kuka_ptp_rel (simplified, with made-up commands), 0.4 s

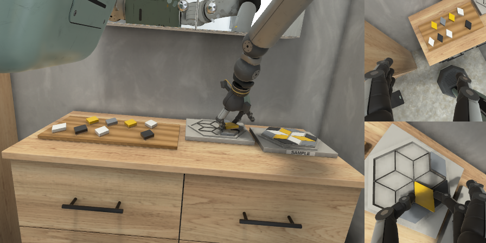R joints 105 49 -145 85 -23 -3 -173, 668 -415 52, 47 2 -88, 46 -86 23, 36, tips 0 -30 145, 23 87 140, 0 24 146, -23 92 138. L joints -53 108 85 144 -84 10 -138, 425 263 334, 41 -13 -90, -51 -85 -11, 126, tips 0 76 145, 23 -74 147, 0 -74 147, -23 -74 147. Torso joints 817. Base. Camera -208 -209 315, 96 -4 -29, -2 -100 7

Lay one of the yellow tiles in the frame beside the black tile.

R: PTP_REL {A1 -0.64, A2 -0.89, A3 -0.30, A4 -0.60, A5 0.69, A6 -0.01, A7 0.63}
R: GRIP(20.6)
L: PTP_REL {A1 0.15, A2 0.05, A3 0.11, A4 -0.04, A5 -0.10, A6 0.23, A7 0.03}
SET_torso({t1 -1.2})
